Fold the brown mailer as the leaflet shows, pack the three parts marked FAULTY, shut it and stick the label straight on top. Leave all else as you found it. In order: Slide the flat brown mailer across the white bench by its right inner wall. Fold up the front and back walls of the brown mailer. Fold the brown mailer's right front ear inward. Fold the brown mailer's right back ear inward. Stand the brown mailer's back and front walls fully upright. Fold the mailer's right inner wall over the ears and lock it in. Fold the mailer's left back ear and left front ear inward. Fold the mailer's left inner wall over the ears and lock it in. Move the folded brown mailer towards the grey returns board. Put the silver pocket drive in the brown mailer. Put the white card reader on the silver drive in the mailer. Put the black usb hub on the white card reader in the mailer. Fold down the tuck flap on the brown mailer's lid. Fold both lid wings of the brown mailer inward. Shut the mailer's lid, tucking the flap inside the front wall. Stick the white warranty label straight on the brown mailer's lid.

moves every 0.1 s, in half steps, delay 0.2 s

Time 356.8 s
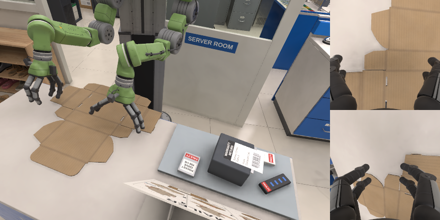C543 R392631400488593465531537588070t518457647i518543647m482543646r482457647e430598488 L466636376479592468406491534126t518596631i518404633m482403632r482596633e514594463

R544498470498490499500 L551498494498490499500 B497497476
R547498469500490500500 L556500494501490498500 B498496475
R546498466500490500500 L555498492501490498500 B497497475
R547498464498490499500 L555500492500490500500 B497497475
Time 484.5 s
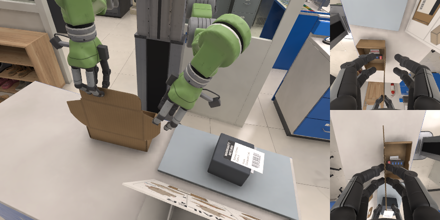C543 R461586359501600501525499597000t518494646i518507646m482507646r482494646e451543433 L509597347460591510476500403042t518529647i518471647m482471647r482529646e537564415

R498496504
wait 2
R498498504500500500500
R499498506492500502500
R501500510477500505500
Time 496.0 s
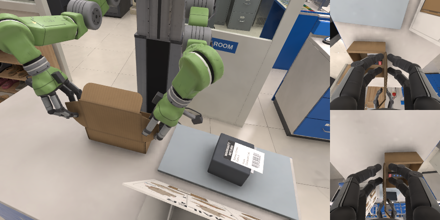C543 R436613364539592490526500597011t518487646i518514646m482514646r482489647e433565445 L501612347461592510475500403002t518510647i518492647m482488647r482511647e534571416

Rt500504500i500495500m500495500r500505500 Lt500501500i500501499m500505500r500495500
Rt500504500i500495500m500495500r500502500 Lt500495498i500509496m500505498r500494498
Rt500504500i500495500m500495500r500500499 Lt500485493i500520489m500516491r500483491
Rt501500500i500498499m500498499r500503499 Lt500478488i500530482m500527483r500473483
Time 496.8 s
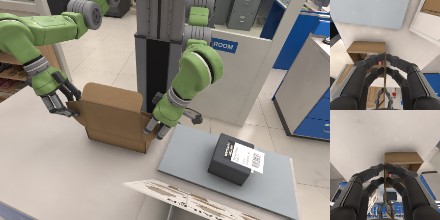C543 R437613364539592490526500597000t518493646i518507646m482507646r482493646e433565445 L501613347461592510475500403000t518507646i518495647m482494646r482507646e534572416

R501498503 L501496503
Rt500519489r500530481 L500496504
hold
hold
hold
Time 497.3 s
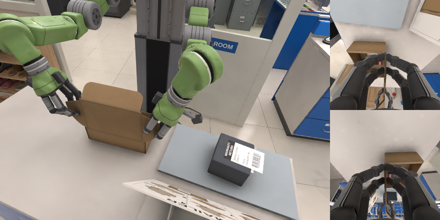C543 R437613364539592490526500597000t518494645i518507646m482507646r482494646e433565445 L501612347461592510475500403000t518507646i518495647m482494646r482507646e534572416

R502498508500516500500 L501496507501486503500
R505498512500530500500 L502496513501470503500
R507498516498538499500 L502498517499462502500
R507498516498538499500 L501496519500460500500
R507498516498538499500 L499498518499462502500
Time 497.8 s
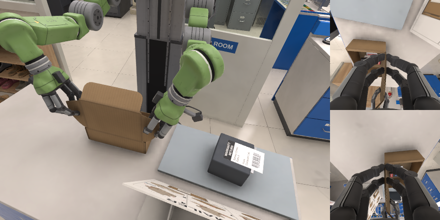C543 R437613365537591483542500591000t518494645i518506646m482507646r482495646e434568450 L501612349460591503492500400000t518507646i518495647m482494646r482507646e535575421

R508500514500540500500 L498498517499462502500
R511500513500540500500 L496500516499462502500
R511500513498538499500 L496500516499460502500
R511500513498538499500 L495500518498462504500
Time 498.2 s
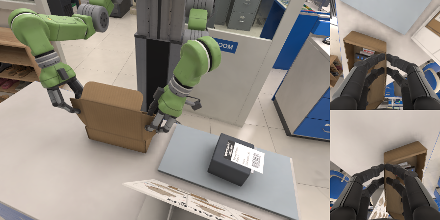C543 R438613368530591473566501575000t518494645i518506646m482507646r482495646e437573458 L501612351460591491519499402000t518507646i518495647m482494646r482507646e536580430

R514500512496538500500 L495498518498462504500
R514500512496540500500 L493498517496462503500
R515502510496540500500 L493500517496460503500
R515502510496538498500 L490502518498460504500
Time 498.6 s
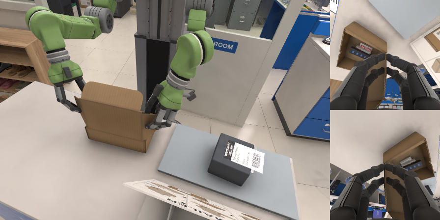C543 R440613370522590463584502555000t518494645i518506646m482507646r482495646e440576466 L500612354463591479546498411000t518507646i518495647m482494646r482507646e536585438

R515502510496538498500 L491500516498462504500
R514502508496538498500 L490500515495462504500
R515502506496538500500 L490502515495462504500
R515500506496538500500 L490500515495462504500
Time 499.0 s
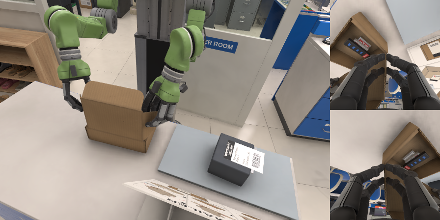C543 R443613371511589456596502529000t518494645i518506646m482507646r482494646e443579472 L499612357469589467569497427000t518507646i518495647m482494646r482507646e536587446

R517502507494538499500 L489500512495462504500i500531480m500528483
R518502505495538497500 L489502512495462504500
R516502504495538497500 L489502512495462504500
R516502504492538498500 L487500511494464506500
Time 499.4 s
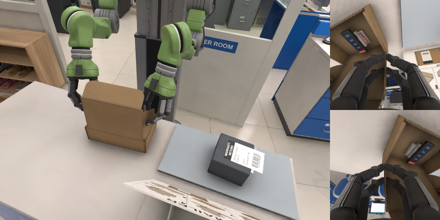C543 R445614372499588452600502502000t518494645i518506646m482507646r482494646e444581476 L497613359477588457586497449000t518507646i518495647m482494646r482507646e536589452

R516504504489536499500e505502512 L486504513493464508500
R516506509487534499500e502502522 L490506515488466509500
R515510510481530501500 L492508518481470510500
R514514517473522503500 L496512520474478511500
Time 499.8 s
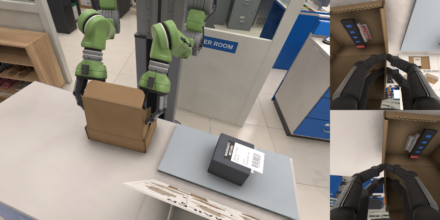C543 R448614373487584448597500475000t518494645i518506646m482507646r482494646e445582479 L495614361485584448596500473000t518507646i518495647m482494646r482507646e537591456

R511516517468514505500 L497516521469484510500
R509520521464508507500 L502520522466492511500
R507522520461502508500 L505522521462498511500
R505524519462498511500 L505524519460502510500
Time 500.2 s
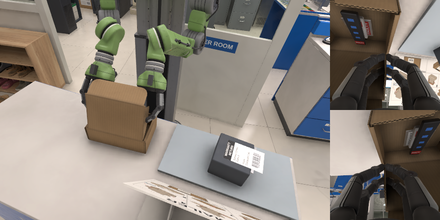C543 R450617376477571433593496464000t518494645i518506646m482507646r482494646e443585490 L495617364487571431599504485000t518507646i518495647m482494646r482507646e544593469

R504526518463496514500 L505524519461504508500
R502526517463494514500 L507526516459506507500
R501526514465494513500 L506526515462506507500
R502518508477496508500 L501518510476504503500
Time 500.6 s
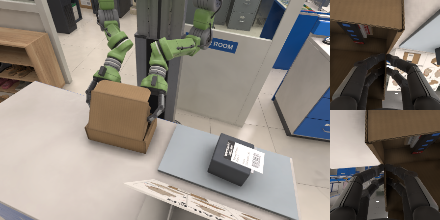C543 R450622379474549417594495467000t518494645i518506646m482507646r482495646e438588502 L496621367482549415598505482000t518507646i518495647m482494646r482506646e554592481

R503508504 L500508504490502501500
hold
hold
Rt501515492i500478488m500477487r500524487
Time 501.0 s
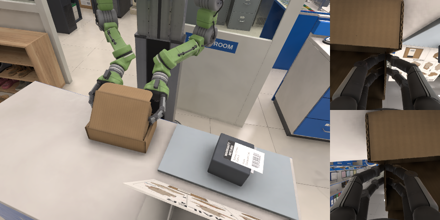C543 R450624380474539412595495469000t518494645i518506646m482507646r482494646e436589505 L496623368479539410598505480000t518507646i518495647m482494646r482507646e557592484

Rt500505498i500492497m500492497r500509497
R502500501t500499500i500501500m500501500r500499500
Rt500499500i500501500m500501500
Rt500498500i500501500m500502500r500499499
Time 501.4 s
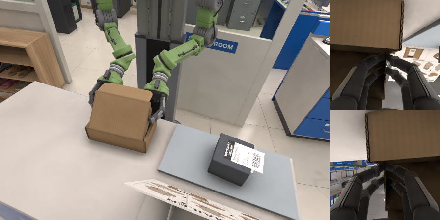C543 R451624380474539412595495469000t517492646i518508646m482508646r482492647e436589505 L496623368479539410598505480000t518507646i518495647m482494646r482507646e557592484

Rt500498500i500502500m500502500r500499499
Rt500493500i500506500m500506500r500494499
Rt501485501i500512500m500511500r500486499
Rt501477501i500516500m500516500r500482500
Rt501477499i500515500m500515500 Li500531481r500470480
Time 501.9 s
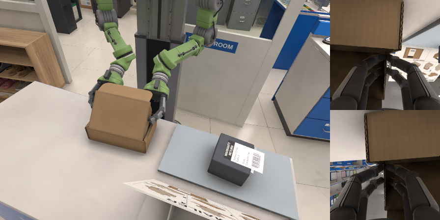C543 R451624380474539412595495469008t517488645i518512646m482512646r482488646e436589505 L496623368480540410598505480000t518507646i518495647m482494646r482507646e557592484

Rt501490499
Rt500501500
Rt500506501
hold
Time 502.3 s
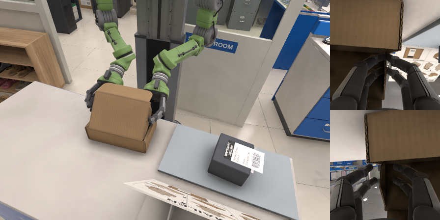C543 R451624380474539412595495469046t519467645i518528646m482528646r482472646e436589505 L496623368480540410598505480000t518507646i518495647m482494646r482507646e557592484

hold
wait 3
R501498503
hold
hold
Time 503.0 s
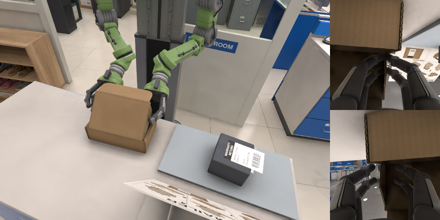C543 R451624380474539412595495469042t518471646i518529646m482529646r482471646e436589505 L496623368480540410598505480000t518507646i518495647m482494646r482507646e557592484

R499498502
R501496507
R508486532
R515476556502498501500
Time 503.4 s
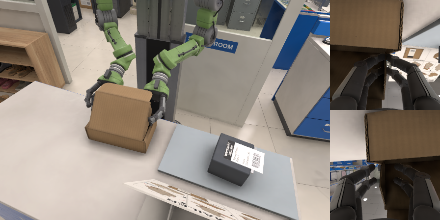C543 R451623380474539412595495469042t518471646i518529646m482529646r482471646e435589505 L496623368480540410598505480000t518507646i518495647m482494646r482507646e557592484

R506472563507494508500
R489474558515492515500
R468480542523486524500
R451486528531482531500
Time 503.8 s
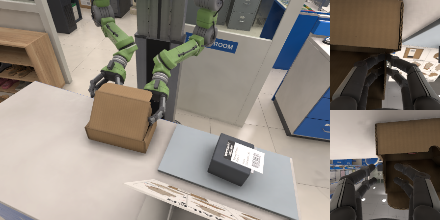C543 R452618392475543413596502473042t518471646i518529646m482529646r482471646e429584512 L496623368480539410598505480000t518507646i518495647m482494646r482506646e557592484

R445488520533478534500
R450486516534478533500e538482523
R461478508535474531500e541496504
R472470501537472527500e540504481
